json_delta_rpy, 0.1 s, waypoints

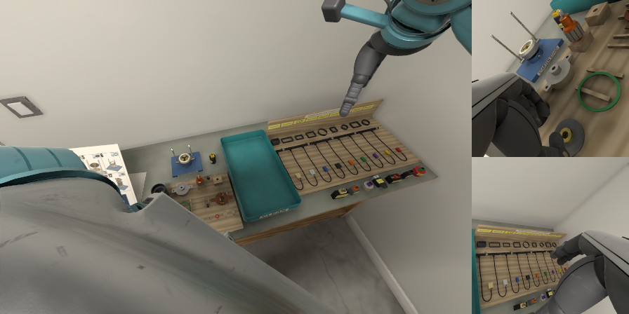R 458 22 577, 0 0 -100, 100 0 0, 96, tips 15 -12 123, 21 106 124, 4 106 125. L 147 451 46, 2 0 -100, -89 -46 -2, 15, tips 17 -26 107, 17 -69 107, 6 -43 74. Base. Camera 75 41 782, 51 33 -79, 55 -84 0

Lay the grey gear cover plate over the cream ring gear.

{"right": {"position": {"x": 0.5, "y": 0.1, "z": -0.4}}, "left": {"position": {"x": -1.9, "y": 2.1, "z": -15.7}, "rotation": {"roll": 0.0, "pitch": 0.0, "yaw": -0.6}, "thumb": {"thumb_x": -0.1, "thumb_y": 0.1, "thumb_z": 0.2}, "index": {"index_x": 0.0, "index_y": -0.2, "index_z": -0.2}, "middle": {"middle_x": 0.0, "middle_y": 0.0, "middle_z": 0.1}}, "base": {"forward": -0.1, "left": 0.1, "turn_left": 0.0}}
